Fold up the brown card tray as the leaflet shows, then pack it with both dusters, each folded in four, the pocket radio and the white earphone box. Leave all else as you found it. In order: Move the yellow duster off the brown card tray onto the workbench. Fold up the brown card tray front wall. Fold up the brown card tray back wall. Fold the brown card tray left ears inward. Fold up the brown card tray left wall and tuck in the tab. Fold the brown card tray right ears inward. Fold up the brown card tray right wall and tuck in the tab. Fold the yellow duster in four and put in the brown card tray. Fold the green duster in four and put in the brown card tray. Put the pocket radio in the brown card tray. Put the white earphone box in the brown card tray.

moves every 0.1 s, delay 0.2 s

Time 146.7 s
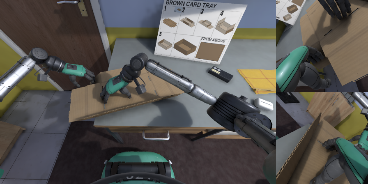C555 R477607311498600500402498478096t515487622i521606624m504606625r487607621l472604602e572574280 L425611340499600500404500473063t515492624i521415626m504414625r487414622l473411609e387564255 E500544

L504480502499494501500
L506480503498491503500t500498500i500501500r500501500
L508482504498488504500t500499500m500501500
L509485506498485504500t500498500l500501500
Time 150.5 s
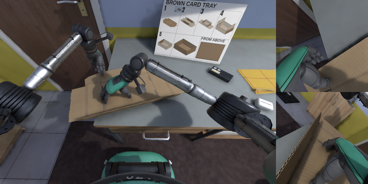C555 R477607311499600500402499478096t515488622i521606624m504607625r487607621l472604602e572574280 L449606356513587452524450417055t515488624i521418626m504418625r488417622l473415609e413563282 E500544

Rm500500501
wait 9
L500502500
L500503499
L501504496
L502505493
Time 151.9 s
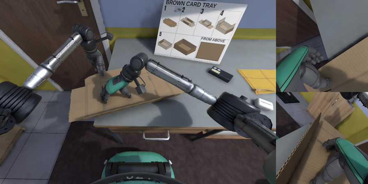C555 R477607311498600500402498478096t515488622i521606624m504606625r487607621l472604602e572574280 L449607356513587452524450417055t515488624i521418626m504418625r488417622l473415609e413563282 E500544

L502504491
L502504490
L502502490
L503501490
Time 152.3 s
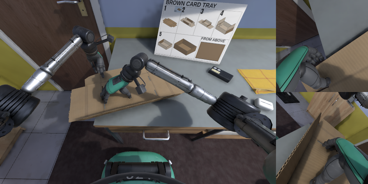C555 R477607311498600500402498478096t515488622i521606624m504606625r487607621l472604602e572574280 L450608352513587452524450417055t515488624i521418626m504418625r488417622l473415609e411565280 E500544

L503498492
L502496495r500501500e495496499
L500493498
L500491500l500501500
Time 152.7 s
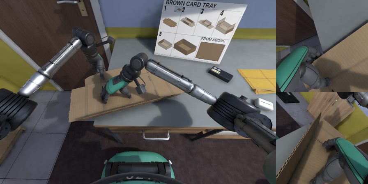C555 R477607311498600500402498478096t515488622i521606624m504606625r487607621l472604602e572574280 L451607349513587452524450417055t515488624i521418626m504418625r488417622l473415609e409565278 E500544

L501490500t500495500i500503500m500501500r500506500l500506500
L502489500t501490500i500506500m500503500
L504489500t501483498i500510499m500505499r500502500
L506490499t501484497i500510499r500503499
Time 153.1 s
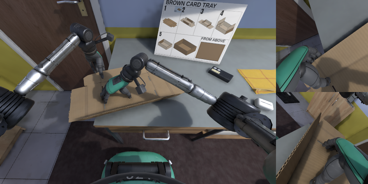C555 R477607311498600500402498478096t515488622i521606624m504606625r487607621l472604602e572574280 L451602349513587452524450417051t515484624i521419626m504419625r487421622l472419609e408564279 E500544

L508491499t499505500i500502500m500502500r500501500l500499500
L509492499t499509501i500499500m500501501r500501500l500501500
Rm499500500 L510492499i500502500m500502501r500502500
L510492499t500501500i500501500m500500501r501501500
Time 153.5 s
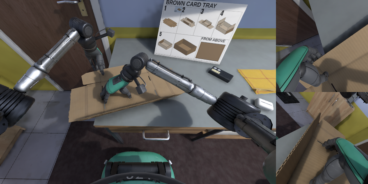C555 R477607311498600500402498478096t516488622i521606624m504606625r487607621l472604602e572574280 L453598348513587452524450417043t515479624i521420625m504421625r487420622l472420609e409563280 E500544

L511493498t501490499i500506500m500502499
L511493497499501499500t502480496i500511499m500505498r501503499l501503500
L511494496t503471491i500517497m500509497r500505499
L511494496498500499500t502474491i500518497m501510498r500505499l501503500
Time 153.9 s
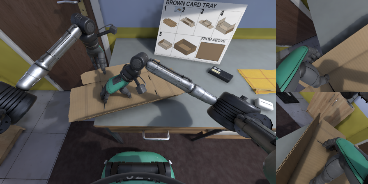C555 R477607311498600500402498478096t515487622i521606624m504606625r487607621l472604602e572574280 L457595348513586451524450417037t516473623i521421625m504421625r488420622l471421609e411562282 E500544

Rt498505501 L511495494i500516496r500505499l502503500
L510495493498500499500t500497500i500510498m500503500r500504500l501503500
L509496492498501499500t500498501i500514497m500508499e500497501
L508496491498501499500t499502502i500511498m500506499r500502500l500502500e497495501
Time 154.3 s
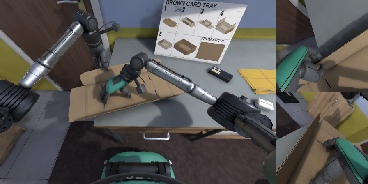C555 R477607311498600500402498478096t515487622i521606624m504606625r487607621l472604602e572574280 L460593346514585450524448418004t518448615i520431624m504429624r488426621l473425609e412562282 E500544

L506498489497501499500t500497499i500513497m500507498r500503500l500502500e495495500
Rm499501501 L505499488497500499500t501495498m500504499r500503500e495496499
Rt498505501 L505500488497500499500r500503500l500502500e495496499
L505501488497500499500t502488494i500514496m500507499r500503500l500502500e495496499
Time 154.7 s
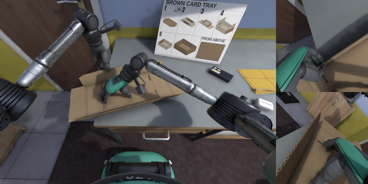C555 R477607311498600500402498478096t515487622i521606624m504606625r487607621l472604602e572574280 L462591342515584447523445420004t517451618i520433624m504432624r488429621l473427609e411560282 E500544

Rt497505501 L505503488497501499500t502486493r500503500e495497499
L505504487497501499500t502483491i500515496m500509498r500503500l500502500e495497498
L506505487496501498500t503482490r500503499l500502500e495498498
L506505488t503485491i500514496m501508498r500503499e495497498
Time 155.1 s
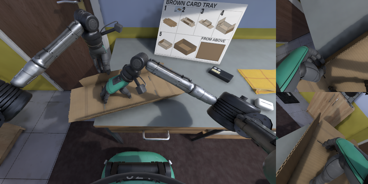C556 R477607311498600500402498478096t517487622i521606624m504607626r487607621l472604602e572574280 L463592338515582445523443421006t517453619i520433624m504431625r488433621l472429609e409559281 E500544

L504505491497500499500t502486492i500513497e496497499
Rt495505500m499499500 L504505493t501489494i500514496r500501500l500501500e497496500
Lt501489494
Lt501489494i500513497l500501500
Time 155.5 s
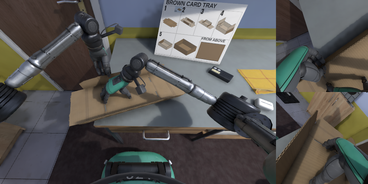C555 R477607311498600500402498478096t517488622i521606624m504607625r487607621l472604602e572574280 L464592336516582444523442422008t517455620i521433624m504431624r488436620l472431609e407557281 E500544

Rt494505501 Lt501488494i500512497l500501500
hold
Lt501488495
Rt494506501m500498501 Lt501489495i500511498m500506499l500501500
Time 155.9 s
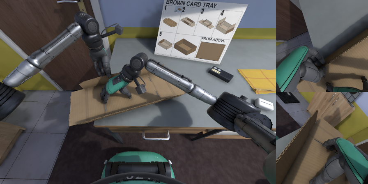C556 R477607311499600500402498478096t516487622i521606624m504607625r487607621l472604602e572574280 L464592335516581444523442422009t517457621i521434624m504432624r488435620l472432609e406557281 E500544

Rt493506501
Lt501489495i500510498
Rt493506501 Lt501490495l500501500
Lt500492496i500508498m500505499r500500501
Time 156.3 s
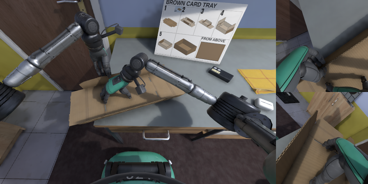C556 R477607311498600500402498478096t516487622i521606624m504607625r487607621l472604602e572574280 L464592335516581444523442422010t517458621i521434625m504432625r488435620l472433609e406557281 E500544

Lt500493497
Lt500495498i500506498m500504499
Rm500498500 Lt500501500i500503500m500502500
Lt499504501i500501500m501501500
hold
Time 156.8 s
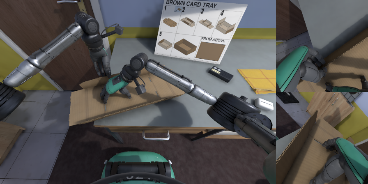C555 R477607311498600500402498478096t515488622i521606624m504607625r487607621l472604602e572574280 L464592335516581444523441422011t516460622i520434625m503432625r488435621l472433609e406557281 E500544

hold
hold
Rm501497500 Lm500501500
Rt494505500m501497501
hold
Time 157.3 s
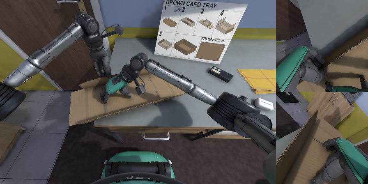C555 R477607311499600500402499479096t515489622i521606624m504607625r487607621l472604602e572574280 L465592335516581443522441423015t516463623i520434625m504432625r488435621l472433609e406557281 E500544

Rm501497501
Rt492505500
hold
Rt494504500m500497501
Rt496505500
hold
Rt497505501
hold
Rt498505501
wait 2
Rt498505501
Rm499497500
hold
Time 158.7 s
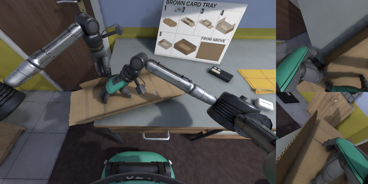C555 R477607311498600500402498478096t514488622i521606624m504606625r487607621l472604602e572574280 L465592335516581443522441423015t516463623i520434625m504432625r488435621l472433609e407557281 E500544

Rm499498500
hold
hold
Rt499505501
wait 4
Rm500499501
hold
hold
Rm500499500
hold
hold
R500507500500500501500
R500507500502500502500 Lt499508502i501501501m500503501r500499500
R501507499506500503500m499500500 L500502498i501502501
R501507498509500503500 Lt500510501i501499500m500501500r500497500l500497500
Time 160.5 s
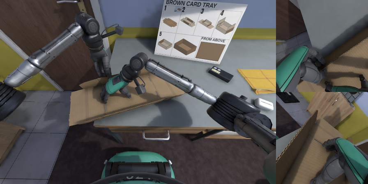C556 R477607311498600501402499478096t515488622i521606624m504606625r487607621l472604602e572574280 L465592335516580443522441423016t515464623i520434625m504433625r488435621l472433609e407557281 E500544

R501507498511500504500 L500501499
R501507498512500505500m500501500 L499501499t500503500m500502499r500499500l500498500e497495500
R501507498511500505500 L500501497t500503500i500498500m500501499r500498500l501498500e497494500
R501507499508500504500 L500502495498500499500t500502500i500498500
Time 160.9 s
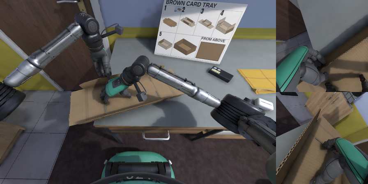C555 R477607311496599517402499478096t515489622i521606624m503606625r487607621l472604602e576575278 L465591335516580443522441423027t515473624i521433625m504431626r488433621l472431609e406556281 E500544

R500507500505500503500 L501503492
L502505490497500499500t500499500m500505499e496498498
R500507501 L503507489t500499500i500501500
L503508489497500500500i500502500m500503499r500501500
